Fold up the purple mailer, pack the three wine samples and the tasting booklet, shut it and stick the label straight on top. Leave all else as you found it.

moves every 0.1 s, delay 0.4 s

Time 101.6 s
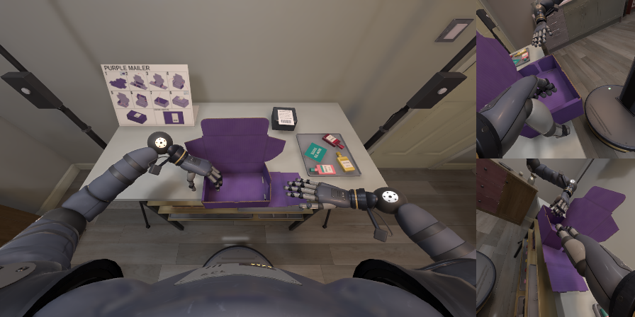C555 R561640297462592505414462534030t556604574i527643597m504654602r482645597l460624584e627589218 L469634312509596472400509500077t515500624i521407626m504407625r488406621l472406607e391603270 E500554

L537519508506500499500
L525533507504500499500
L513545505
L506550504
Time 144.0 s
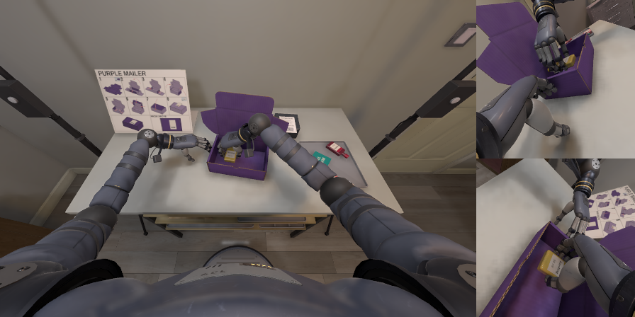C555 R491641352502600508402500518043t515517624i522576626m504576625r488576622l473573609e571606294 L456646358538592504413537469077t515499624i521407626m504407625r488406621l472405607e404611274 E500554

R500502499t500499500i500501500m500501500r500501500l500501500
Rt500498500i500503500m500502500r500503500l500503500
Rt500498500i500504500m500504500r500504500l500504500
Rt500497500i500505500m500505500r500505500l500505500
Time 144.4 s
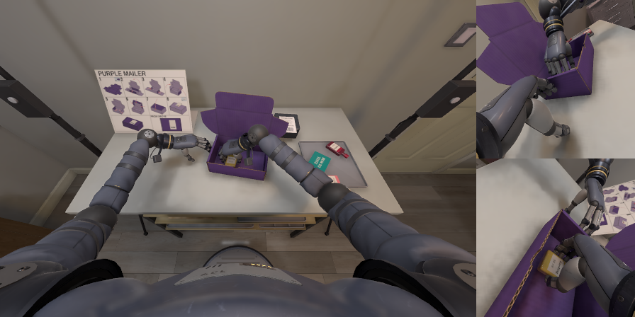C555 R491651353501600508402500518044t515517624i521576626m504576625r488576622l473573610e570610291 L456646358538592504413537469077t515499625i521407626m504407625r488406621l472405607e404611274 E500554

Rt500497500i500505500m500503500l500507500
Ri500505500l500507500
Rt500499500 Li500499499
hold
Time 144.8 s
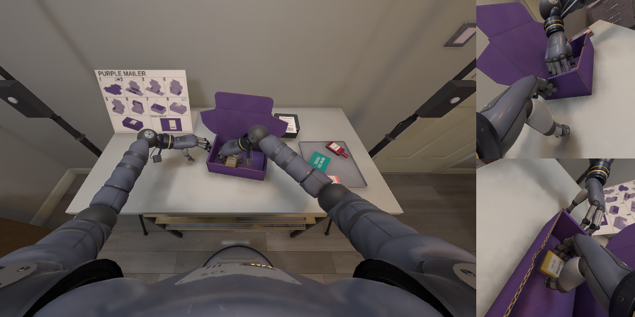C555 R491651353501600508402500518049t515514624i521578626m504579626r488579622l472576610e570610291 L456646358538592504413537469077t515499624i521407626m504407625r488406621l472405607e404611274 E500554

hold
hold
R500479500
R500457500i499501500
R500447496501501500500t500501500i500499500
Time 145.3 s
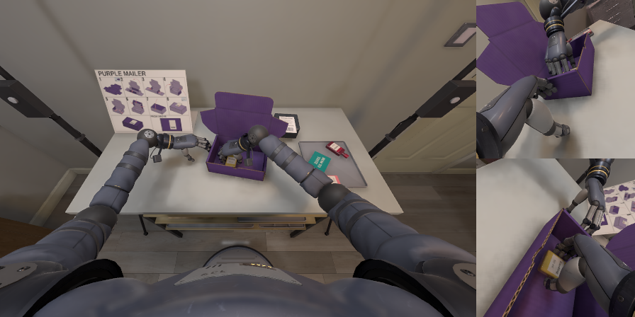C555 R491651352501600508402500518055t515512624i521582625m504581626r488582622l472583610e570610291 L456646358538592504413537469077t515499624i521407625m504407625r488406621l472405607e404611274 E500554

R502452491500502500500t500496500i500503500m500505500r500504500l500505500
R514467490499507500500t500494500i500505500m500507500r500507500l501505500
R526482492499513500500
R535494494498517501500i500503500l500503499
